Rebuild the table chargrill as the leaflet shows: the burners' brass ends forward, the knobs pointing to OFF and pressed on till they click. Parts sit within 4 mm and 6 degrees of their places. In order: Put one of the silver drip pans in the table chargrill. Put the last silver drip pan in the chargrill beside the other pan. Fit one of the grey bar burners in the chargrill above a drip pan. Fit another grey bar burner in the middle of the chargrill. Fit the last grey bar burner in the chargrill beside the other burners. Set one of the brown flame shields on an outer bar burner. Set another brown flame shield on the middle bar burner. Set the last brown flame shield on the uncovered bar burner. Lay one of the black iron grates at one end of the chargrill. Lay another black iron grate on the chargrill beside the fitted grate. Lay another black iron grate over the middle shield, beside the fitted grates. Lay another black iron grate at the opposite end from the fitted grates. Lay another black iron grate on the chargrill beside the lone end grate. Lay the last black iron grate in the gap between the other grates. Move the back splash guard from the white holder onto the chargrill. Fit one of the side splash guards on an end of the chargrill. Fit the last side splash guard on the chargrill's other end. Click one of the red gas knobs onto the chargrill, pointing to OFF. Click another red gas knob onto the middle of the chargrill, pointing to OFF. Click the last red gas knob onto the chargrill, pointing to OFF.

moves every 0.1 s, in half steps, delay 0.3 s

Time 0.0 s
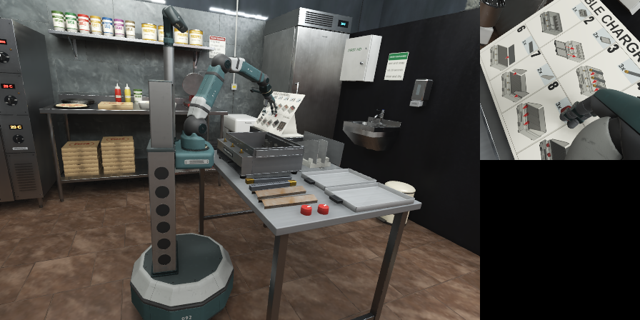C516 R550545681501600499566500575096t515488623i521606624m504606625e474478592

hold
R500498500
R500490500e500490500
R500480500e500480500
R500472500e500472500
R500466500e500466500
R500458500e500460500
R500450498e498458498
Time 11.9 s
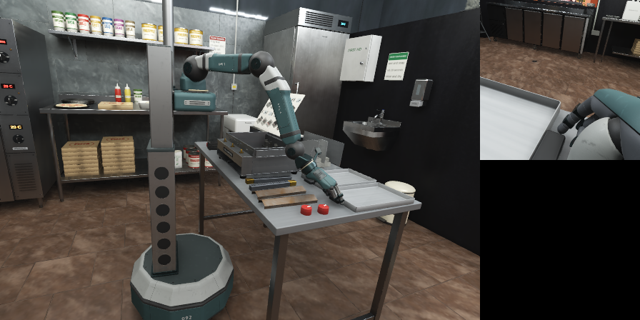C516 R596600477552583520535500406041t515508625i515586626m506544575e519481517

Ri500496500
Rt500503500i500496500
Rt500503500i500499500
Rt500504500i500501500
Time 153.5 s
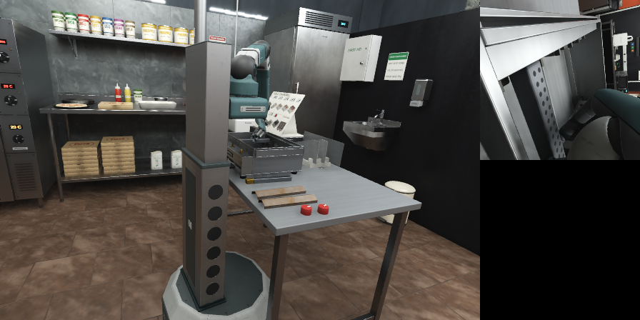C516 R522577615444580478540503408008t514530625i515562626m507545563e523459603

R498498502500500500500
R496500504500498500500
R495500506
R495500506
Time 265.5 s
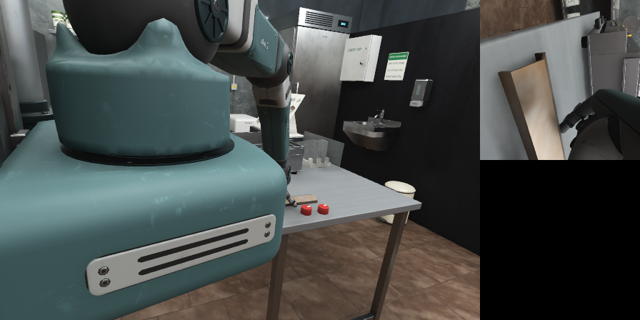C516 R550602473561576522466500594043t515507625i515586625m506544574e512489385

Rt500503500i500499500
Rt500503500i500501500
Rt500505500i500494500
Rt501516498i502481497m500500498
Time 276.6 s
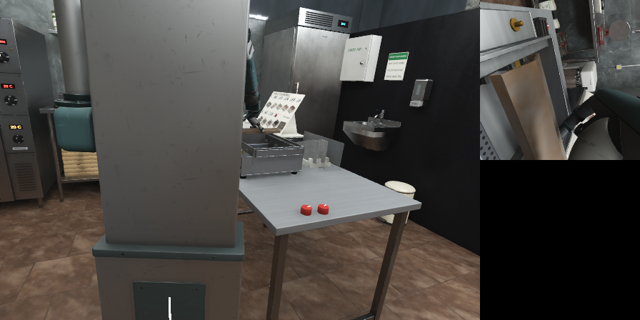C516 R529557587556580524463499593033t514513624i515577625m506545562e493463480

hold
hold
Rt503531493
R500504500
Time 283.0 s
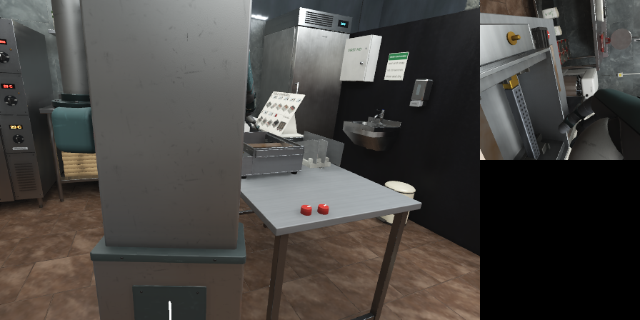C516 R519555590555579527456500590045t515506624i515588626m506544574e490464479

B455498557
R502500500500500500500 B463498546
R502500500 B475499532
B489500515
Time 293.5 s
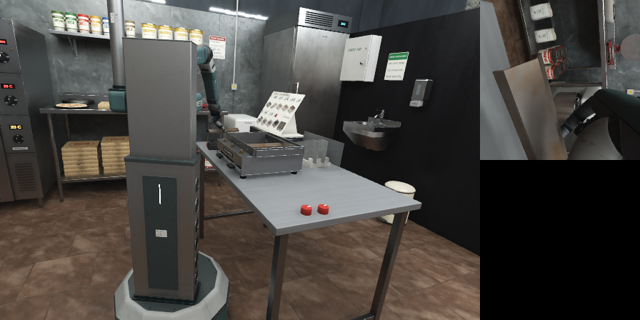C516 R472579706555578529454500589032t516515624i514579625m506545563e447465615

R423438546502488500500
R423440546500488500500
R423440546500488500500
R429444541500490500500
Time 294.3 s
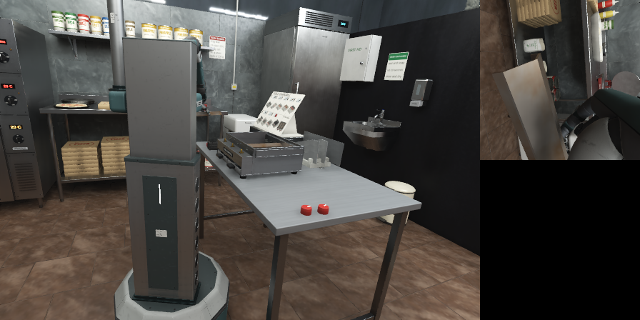C516 R439554726549579538439500579032t515514624i514579625m506545563e432457615

hold
R498498500500500500500
hold
hold
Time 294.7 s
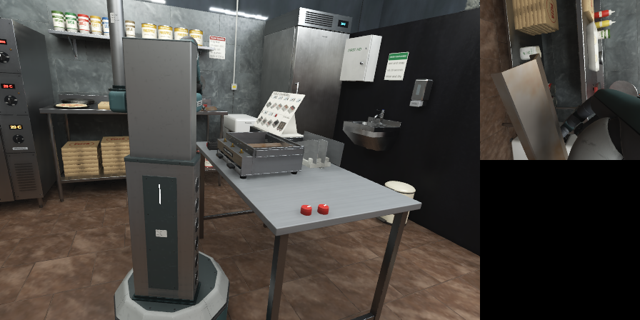C516 R432548730547579540436499577032t515514624i514579625m506545563e429457615

R500498498t500531492
B494500504
B484500511
B473500518
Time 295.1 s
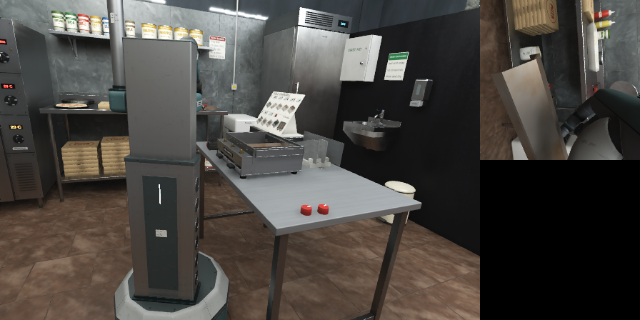C516 R431548730547579540436499577032t515514624i514579625m506545563e429457615

B463499524
R498496496 B454499530
B446498535
B440498539
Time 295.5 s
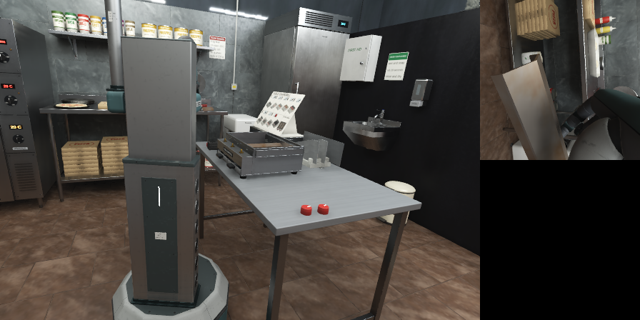C516 R425548724546579541433499575032t514514624i514579625m506545563e426457608

R498494496 B436498542
B434498544
B434497545
R500498500 B435497544
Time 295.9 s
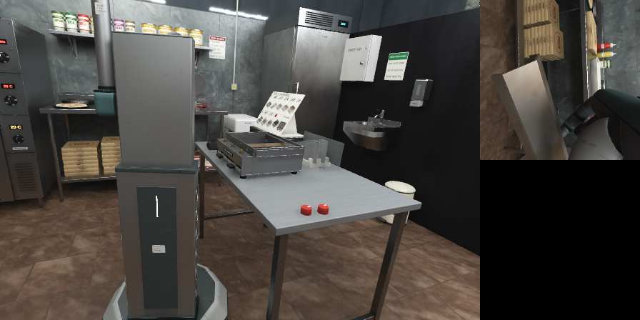C516 R403548700541579546426499567032t514514624i514579625m506545563e416457585

B439498540
B444498536
B451498533
B460499527
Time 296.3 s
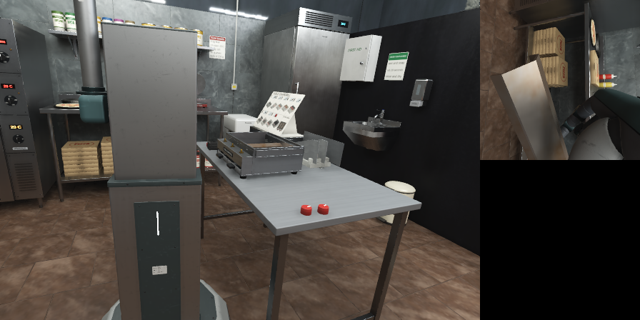C516 R379548666534579551417499556032t514514624i514579625m506545563e408457554

R500500502 B470499519
B481499513
R502502504 B491500506
hold
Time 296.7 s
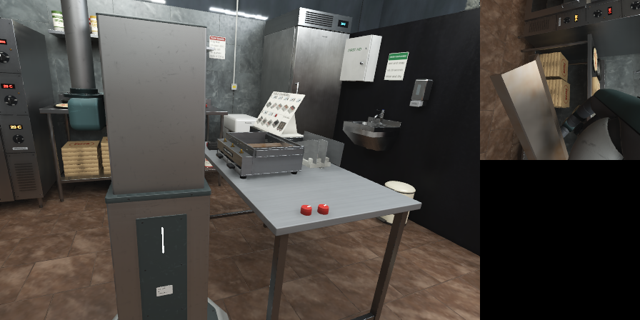C516 R365548638529579555412499548032t514514624i514579625m506545563e405457530

hold
hold
hold
hold
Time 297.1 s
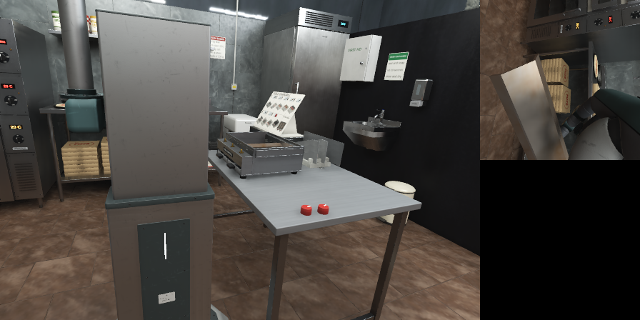C516 R363548632528579555411499546032t514514624i514579625m506545563e405457524

hold
hold
hold
B498500497
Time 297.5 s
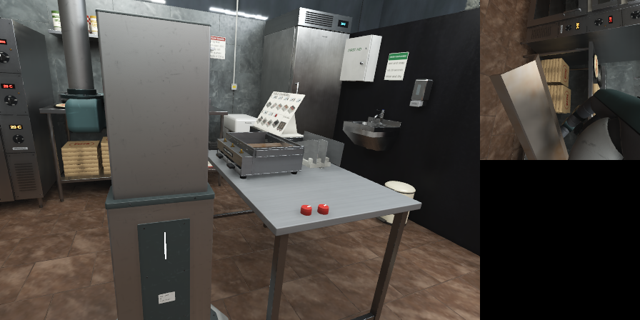C516 R363548632528579555411499546032t514514624i514579625m506545563e404457525

B489500487
B477501471
R505494494 B464501455
R506492497 B454502443
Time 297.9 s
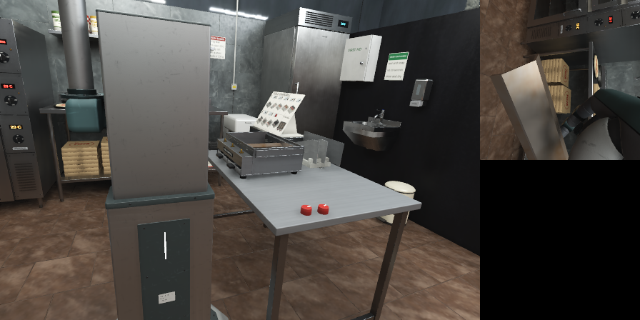C516 R363548632528579555411499546032t514514624i514579625m506545563e405457524

R502496496 B447503434
R502498498 B443504428
B441504428
B444504432
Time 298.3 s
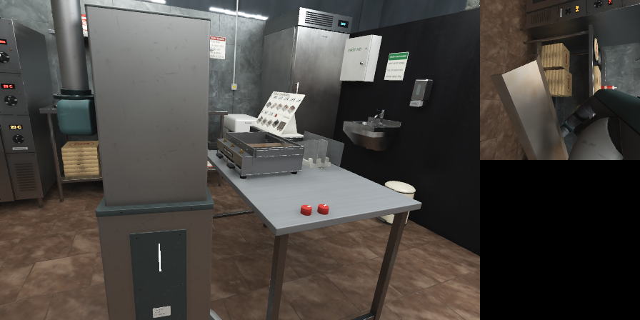C516 R391548627534579551417499556032t514514624i514579625m506545563e419457515

B449503439
R498500502 B457502449
B468502463
R498500502 B481501476
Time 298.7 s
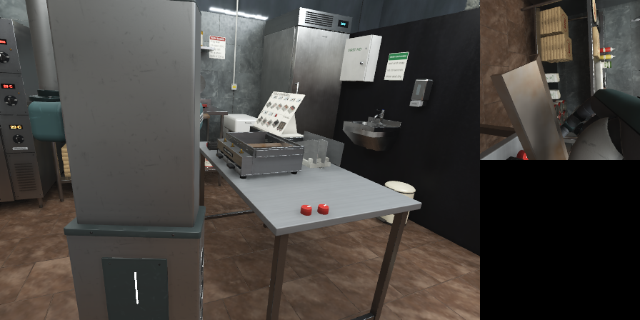C516 R439548609545579543431499573032t514514624i514579625m506545563e442457494

B495501490
R496500504 B510501488
B524500472
R506502503 B537499451
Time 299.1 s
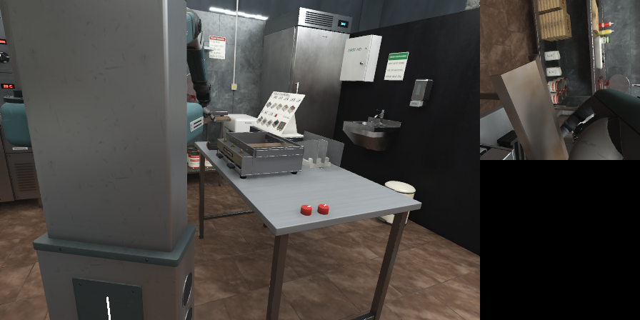C516 R463548594549579537441499581032t514514624i514579625m506545563e453457479

R510502503 B545498440
R506500503 B549498436
B547498439
B541498446
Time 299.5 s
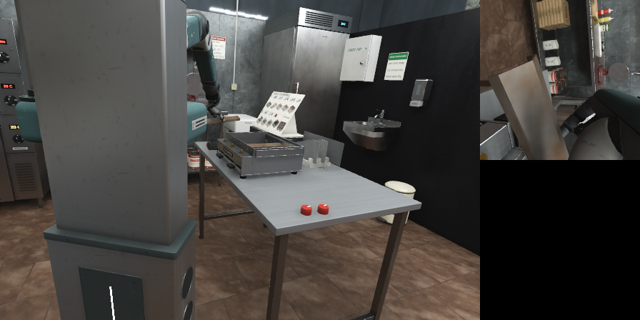C516 R480548601552578533447499585032t514514624i514579625m506545563e462457487

B529499460
R496496496 B515500480
hold
R492492495
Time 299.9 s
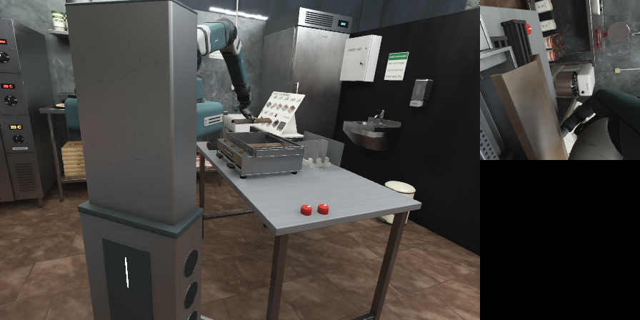C516 R522548612557579523463500593032t514514624i514579625m506545563e484457503

hold
hold
hold
hold
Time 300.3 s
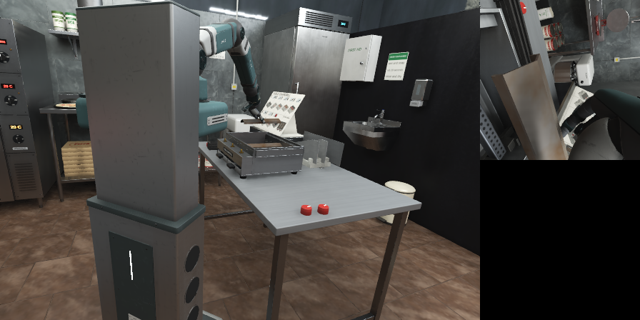C516 R530548612558579521466499594032t513514624i514579625m506545563e488457505

hold
hold
R484512502500498500500
R467526506498496502500
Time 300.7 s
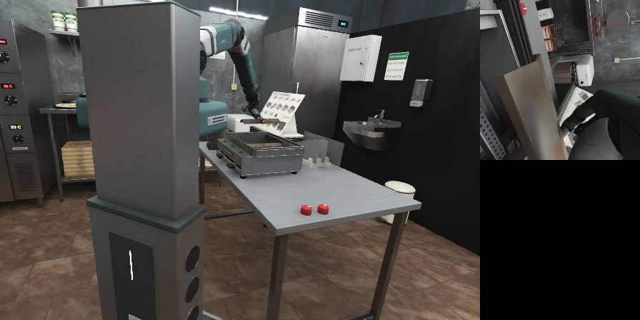C516 R530548613558579522466499594032t513514624i514579625m506545563e488457505

R459542508496496502500
R463550508498496502500
R473548505
R488534503500498500500
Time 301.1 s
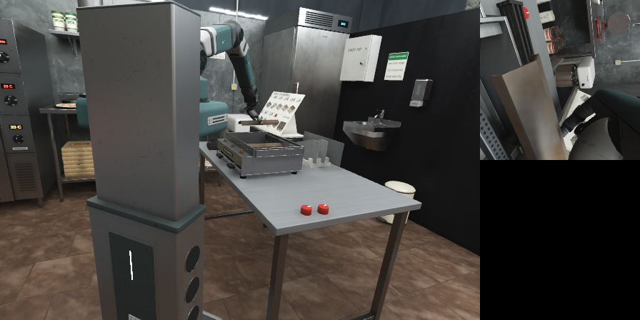C516 R527551613557579522465500593032t513514624i514579625m506545563e487459506

R496518500
hold
hold
hold
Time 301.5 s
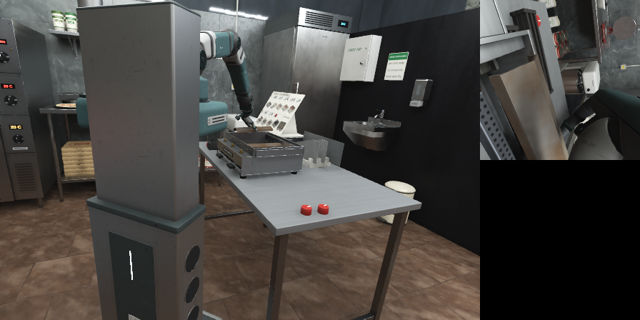C516 R521561614556580522462501593032t513514624i514579625m506545563e485465509

hold
R498512500500502504500t503531493
R498526500501504506500
R498540500502504504500
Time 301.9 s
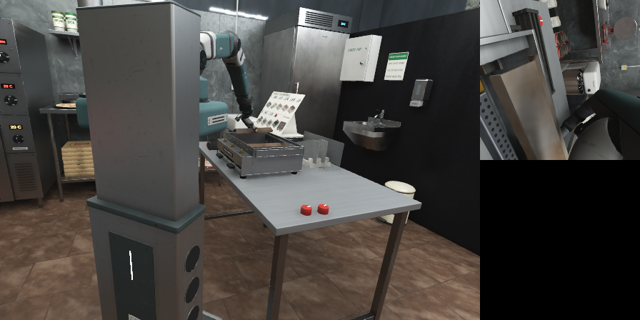C516 R521562614556580522462501593032t513514624i514579625m506545563e485466509

R498548498
R498544498
R500536500
R500528500
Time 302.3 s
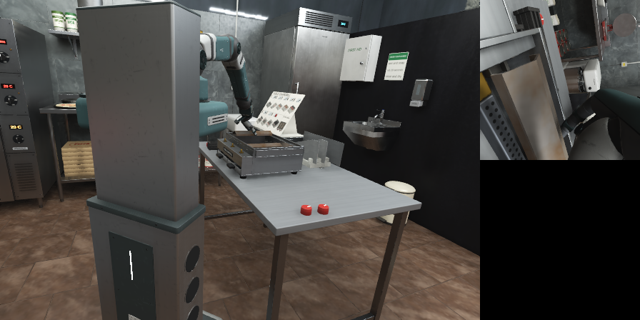C516 R521567614554581521464500593032t514514624i514579625m506545563e485470510

R498522498
R498510500
hold
hold
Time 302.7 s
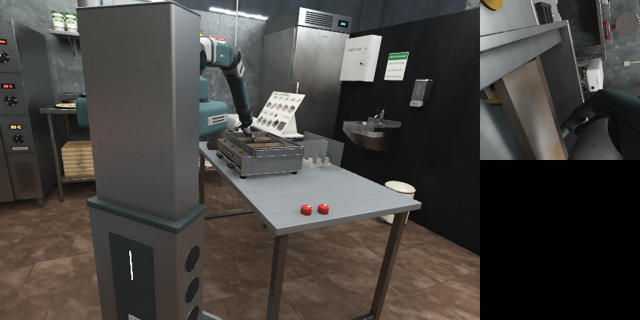C516 R521576614554581521464499593032t514514624i514579625m506545563e486477511

hold
hold
R500500498t501516498i502484498
Rt500499500i500499500
Rt500498500i500502500
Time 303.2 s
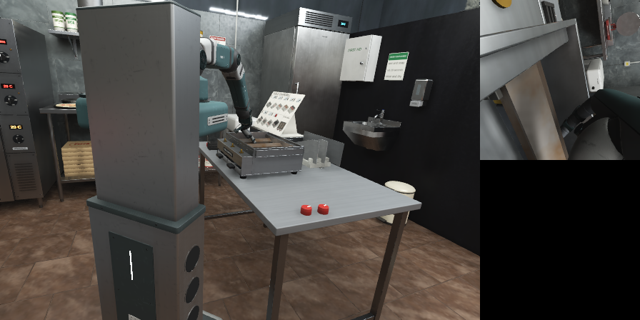C516 R521577614554581521464499593032t514514624i514579625m506545563e486478511

R500500500t500496500i500504500
Rt500496500i500504500
hold
Ri500500499m500499504
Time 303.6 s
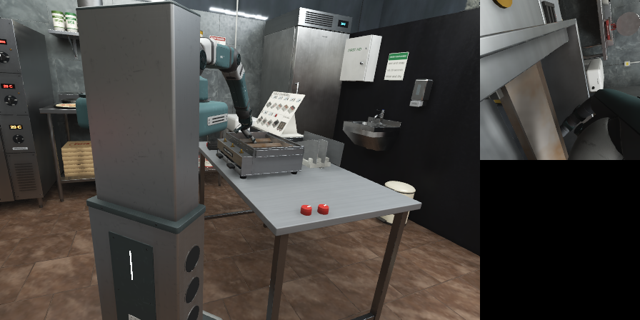C516 R521577614554581521464499593036t514512624i514581625m506545563e486478511

Rt501501500i500499500m500499506
Rm500500506
Rt501502500i501500500m500500506
Rm500500505
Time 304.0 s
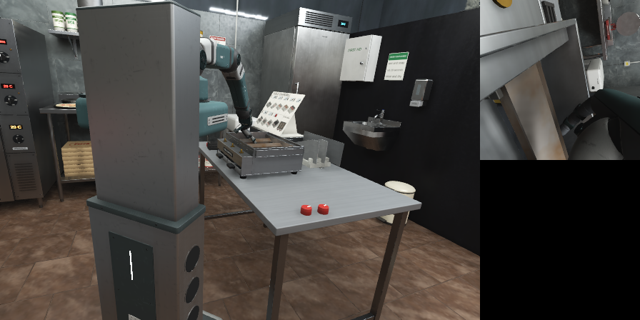C516 R521577614554581521464499593040t514509624i514583625m506544565e486478511

R500488500m500500504
R500468500
R500446500
R500428500
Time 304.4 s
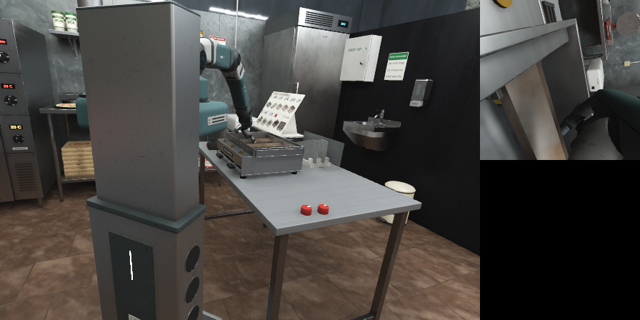C516 R521577614554581521464499593038t515510624i515583625m506544572e486478511

R482430502500500504500
R447448506501500510500
R421468507502502514500
R409480508502502516500
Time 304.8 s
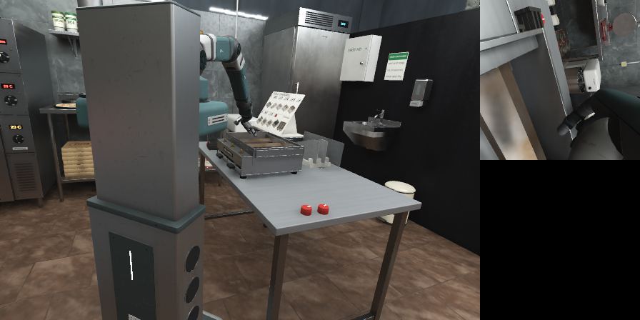C516 R520565614554581522464499593038t515510624i515583625m506544574e485470510

R402486509502500516500
R402486511504500517500
R400488511502502518500
R400488511502502518500
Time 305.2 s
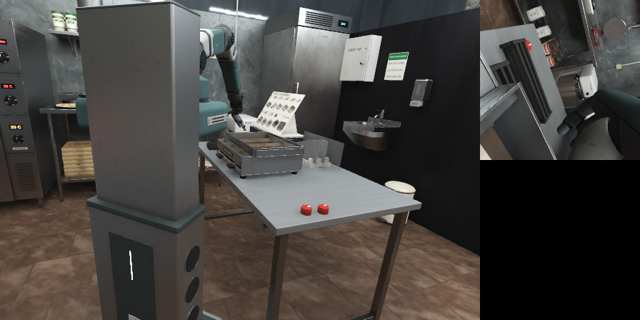C516 R503559616545586523465494594038t515510624i515583625m506544574e479461509

R400488509502500516500
R400488509502500516500
R404488510500500516500t500499500
R415490509500500516500
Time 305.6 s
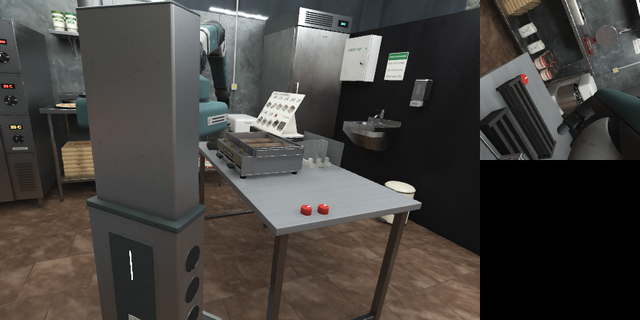C516 R481556618534591524467487594038t515510624i515583625m506544574e470458509

R431492507501502512500
R449494505499500510500
R467496504499500506500
R486498502
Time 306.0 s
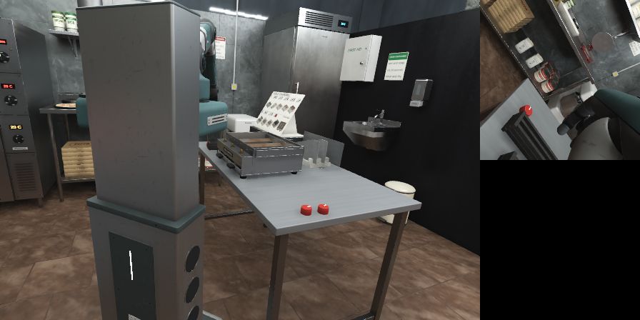C516 R462554620523594524469483594038t515510624i515583625m506544574e463457509

hold
hold
hold
B500500495
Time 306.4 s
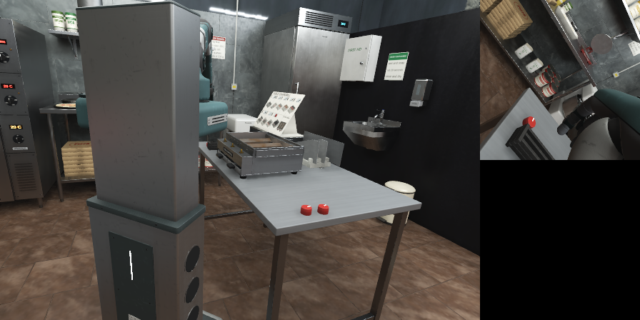C516 R456553621520595524470482594039t515510624i515583625m506544574e460457510

B500500488
B500500478
R502500500 B501500469
R502500500 B501500460
R504500500 B500500453
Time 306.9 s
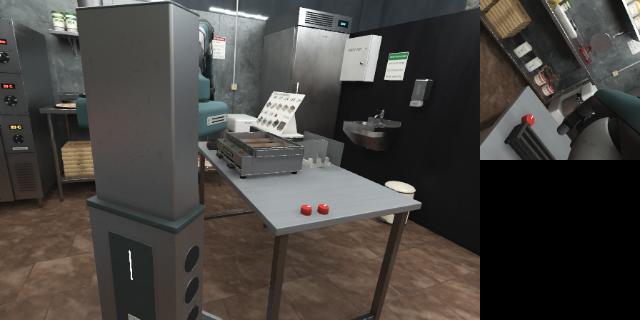C516 R459553621521595524472482594039t515510624i515583625m506544574e461457509

B500500446
B501500440
B501500434
R502502500 B501500428
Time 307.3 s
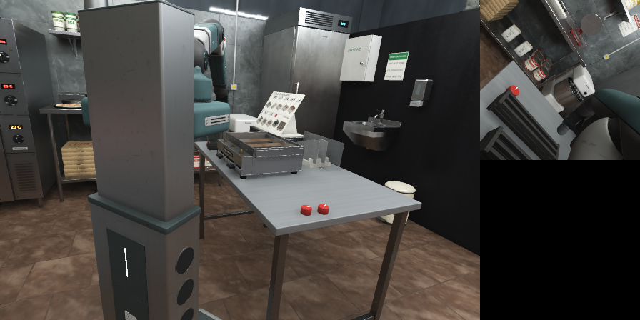C516 R483553619523595521483483597039t515510624i515583625m506544574e472457508

R502500498 B501500424
B502500421
B502500419
B501500417
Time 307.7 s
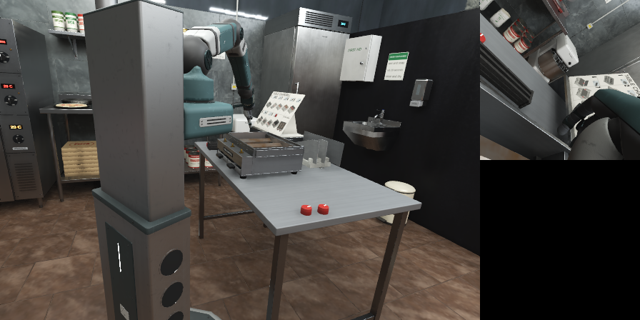C516 R522553610527595516502483598039t515510624i515583625m506544574e490457504

B501500417
B501500419
B502500420
R500500498 B502500423
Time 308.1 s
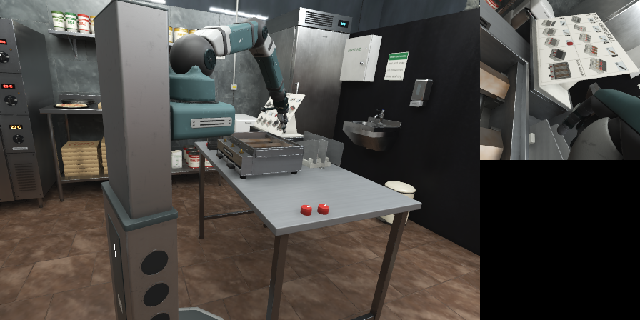C516 R568553589530595509525483595039t515510624i515583625m506544574e510457493

B501500426
B501500431
B501500437
B501500443
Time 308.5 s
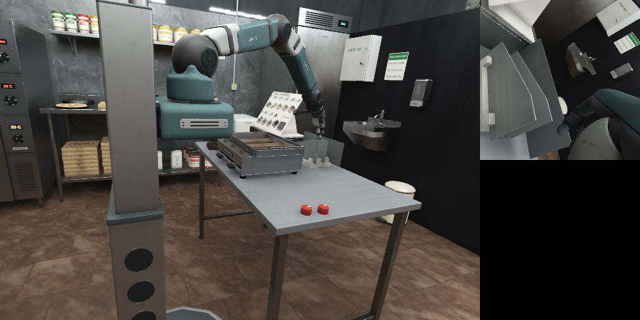C516 R606553557532595502547483586039t515510624i515583625m506544574e528457478

R500500500 B501500450
B501500458
R500498502 B501500466
B501500475
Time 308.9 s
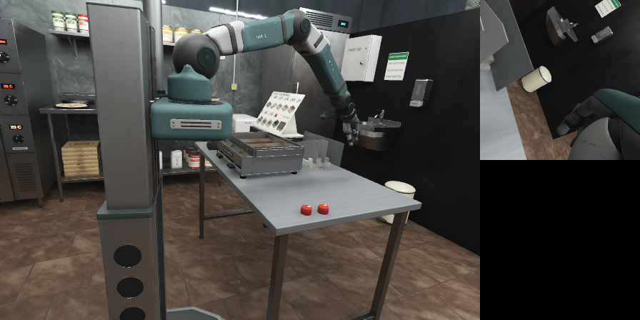C516 R631553526531595496563483576039t515510624i515583625m506544574e538457463

R500500502 B500500484
R498500502 B500500492
hold
hold
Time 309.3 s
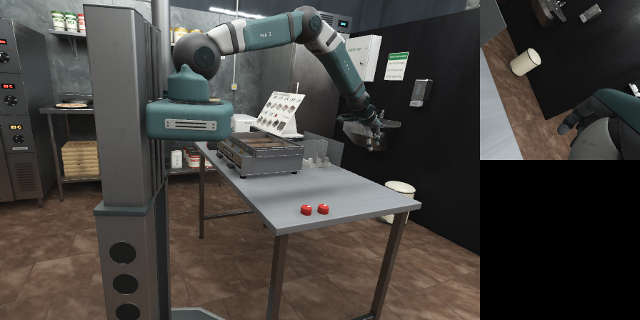C516 R641553507531595493571482568039t515510624i515583625m506544574e543457455

hold
B499500499
B496500494
B490500488
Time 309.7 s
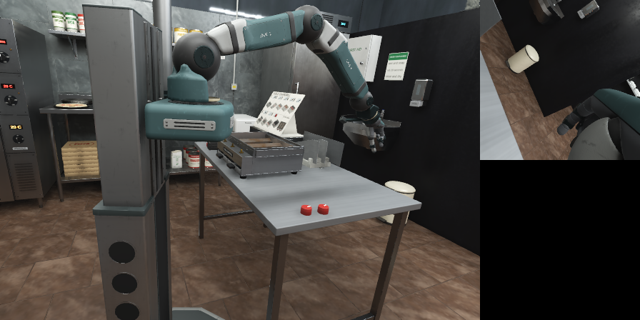C516 R642553505531595492572482567039t515510624i515583625m506544574e544457454

B484500481
B479500474
B474501466
R500500498 B468501460
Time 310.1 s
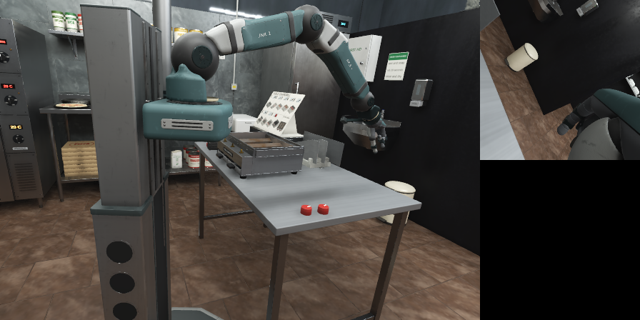C516 R643553501530595492573483566039t515510624i515583625m506544574e542457452

B463501454
B458502448
R500498498 B454502441
B450503437
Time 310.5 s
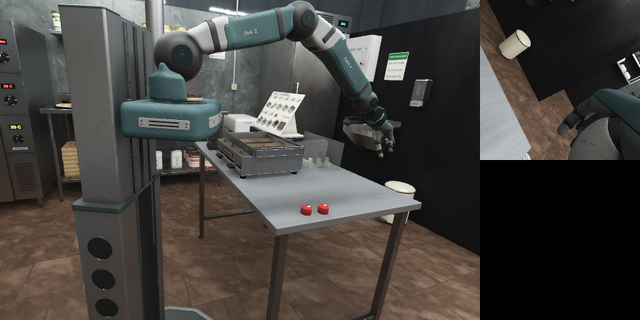C516 R639553482529595488579483558039t515510624i515583625m506544574e534457443

B447503431
B443504427
B441504424
R498500498 B439505421
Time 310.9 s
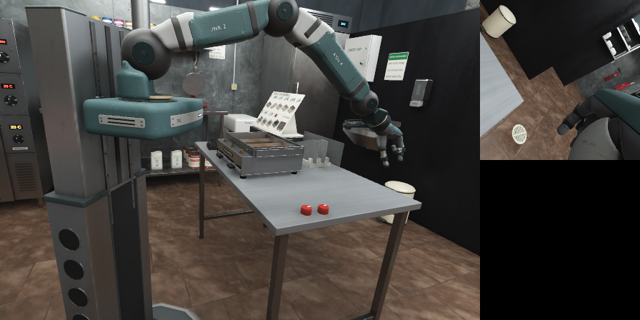C516 R628553450527595484588483544039t515510624i515583625m506544574e518457430

B437505419
B435505418
B435505417
B435505416
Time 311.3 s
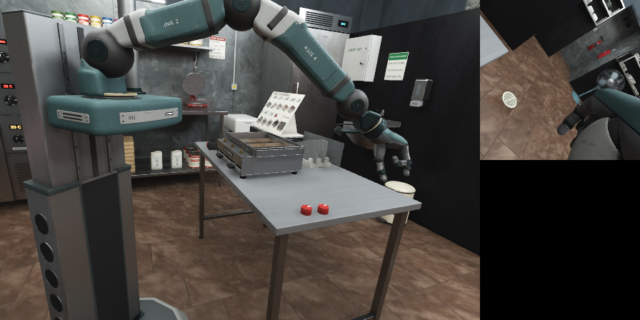C516 R605553411522595478596483522039t515510624i515583625m506544574e494457417

B435506417
B436505418
B437505420
R502500502500500500500 B438505422
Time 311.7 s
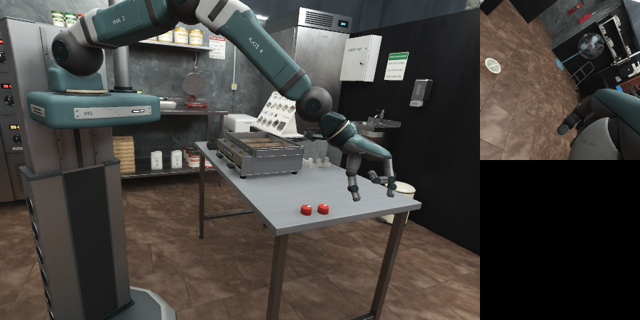C516 R571553376516595473598483497039t515510624i515583625m506544574e465457410

B441505425
B444504429
B448504434
B451504438
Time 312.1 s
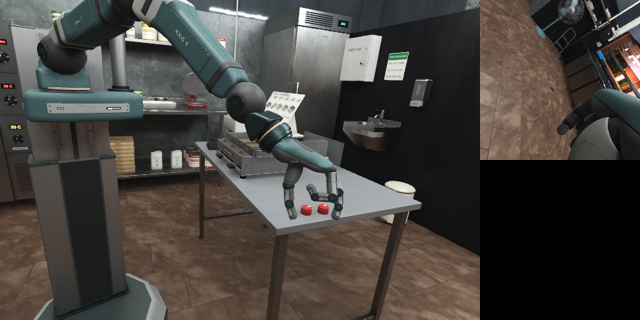C516 R530553352509595470595482473039t515510624i515583625m506544574e436457410

B455503444
B459503450
R502500502 B465502457
B469502463
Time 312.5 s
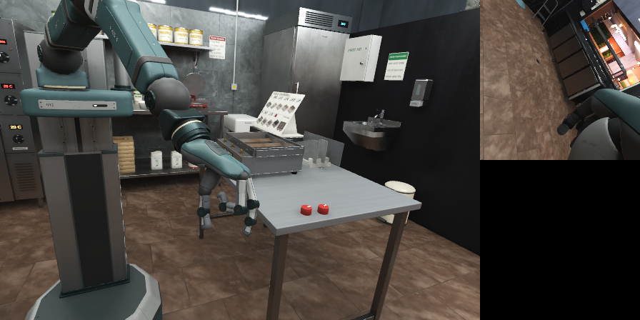C516 R492553339503595469587482454039t515510624i515583625m506544574e412457416

B475502471
B480501478
R502500500 B486501486
R504500500 B492501491
